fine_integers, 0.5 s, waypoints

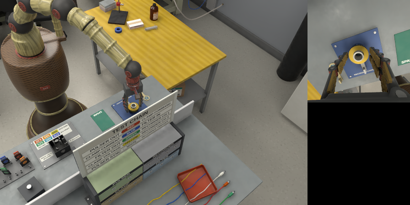R 645 412 52, 0 -1 -100, -8 -100 1, 66. Base. Camera 1527 52 1261, -55 30 -78, 44 90 4
64462,41164,5226,31297,-1263,-70,6628,0,0,0

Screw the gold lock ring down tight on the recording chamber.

64483,41152,5253,30838,5539,-123,2697,-1,0,0
